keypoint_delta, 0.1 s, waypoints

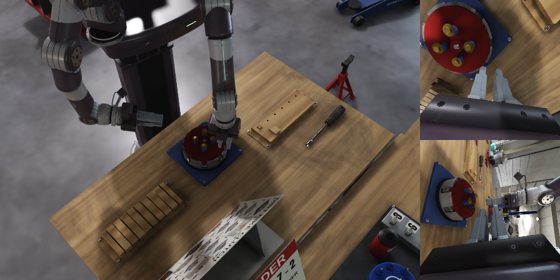R -194 1134 865, 98 19 -1, 19 -98 -1, 12. L 22 1190 809, 0 100 -1, 97 -1 -24, 18. Base. Camera 2173, -2 82 57, 100 2 0

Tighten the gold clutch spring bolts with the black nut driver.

R502501499501499500500499500 L502501498499500502500499502 B545538502
